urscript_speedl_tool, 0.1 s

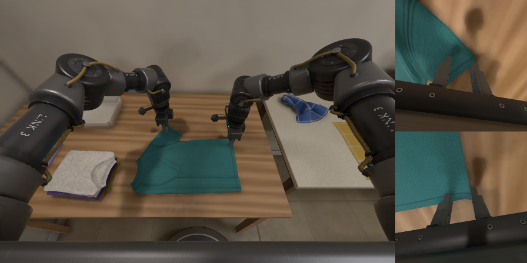R 153 618 431, 0 100 0, -1 0 100, 34. L -156 618 508, 0 100 0, 0 0 100, 34. Base. Head 0 52. Camera 648, 0 79 61, 100 0 0

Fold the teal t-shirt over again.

speedl(in_tool([-0.005, -0.002, 0.041, 0.00, 0.00, 0.00]), a=5) # right
rq_move(177) # right
speedl(in_tool([-0.001, 0.002, 0.049, 0.00, 0.00, 0.00]), a=5) # left
rq_move(175) # left
set_base([0.000, 0.000, 0.00])
set_head([0.00, 0.00])
